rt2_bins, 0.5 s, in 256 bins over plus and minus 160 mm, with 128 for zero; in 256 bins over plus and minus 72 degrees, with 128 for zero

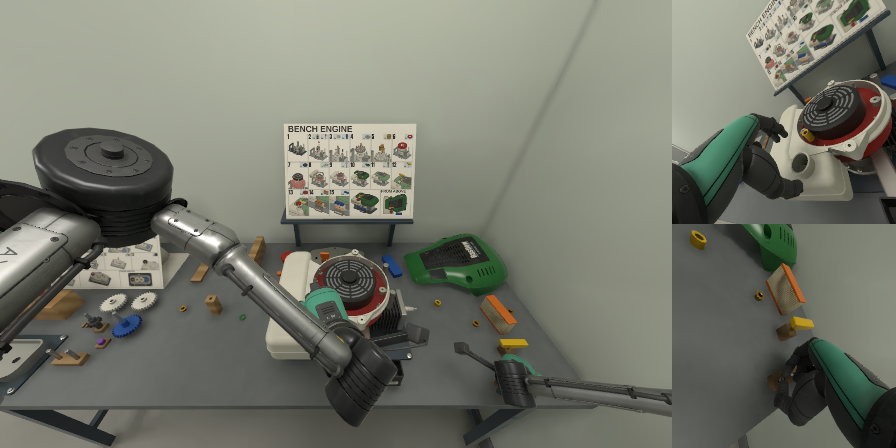R 317 -438 19, -12 -17 -98, 67 -74 5, 0, tips 17 35 106, 19 54 108, 7 43 70, -10 41 63, -21 40 57. L 349 23 274, 31 16 -94, -88 -32 -34, 69, tips 15 -5 124, 24 -89 126, 6 -89 125, -10 -40 66, -21 -39 60. Base. Head 0 35. Camera 95 0 701, 80 0 -59, 0 -100 0

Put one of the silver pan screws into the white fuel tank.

0 129 129 146 128 128 128 255 128 128 128 128 127 128 128 128 128 128 128 128 128 128 128 128 128 128 128 128 128 71 128 128 128 128 128 128 128 128 128 128 128 128 128 128 128 128 128 128 128 128
